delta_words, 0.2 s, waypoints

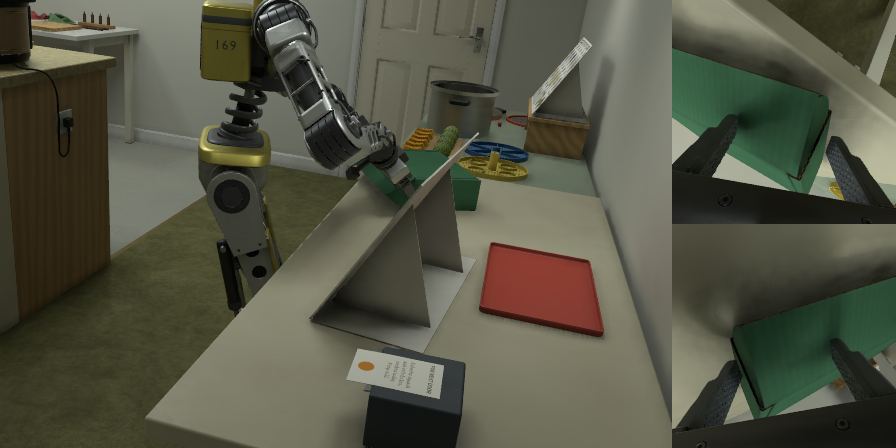R 208 483 1588, 44 66 60, -55 -33 77, 86. L 153 481 1803, 67 67 -31, 9 34 94, 86. Base. Camera 542, 4 36 93, 100 -10 0

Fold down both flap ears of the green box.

R left 4 up 15 near 6 tipnear 4 cw 1 tipleft 10 close 1 L left 10 up 26 away 3 tipnear 3 tipleft 16 B500500500
